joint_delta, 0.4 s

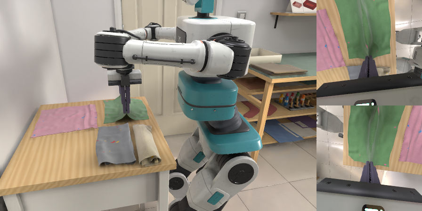R joints 82 62 -84 121 -94 91 -40, 387 -263 853, 0 0 -100, 99 15 0, 2. L joints 96 6 -99 102 94 -81 13, 355 -41 853, 0 0 -100, -99 -14 0, 2. Torso joints 305. Base. Camera 292 841 1270, -7 -91 -41, -100 8 0

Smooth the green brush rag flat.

R551494522494561551503498 L536509539496556464485498
